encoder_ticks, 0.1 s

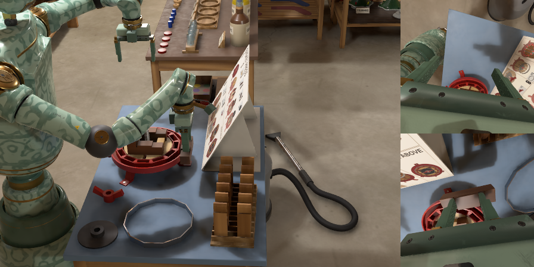R joints 67 16 -46 75 104 -140 100, 573 -148 938, 2 2 -100, -12 -99 -2, 47. L joints 98 57 -78 122 -127 125 105, 407 243 1056, 0 0 -100, 99 -11 0, 110. Torso joints 322. Base. Camera 602 -1648 1915, 1 85 -53, 100 -4 -4
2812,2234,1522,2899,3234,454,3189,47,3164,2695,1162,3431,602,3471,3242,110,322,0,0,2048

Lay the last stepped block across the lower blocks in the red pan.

2867,2246,1411,2995,3368,446,3359,37,3165,2694,1159,3430,599,3472,3242,110,323,0,0,2048
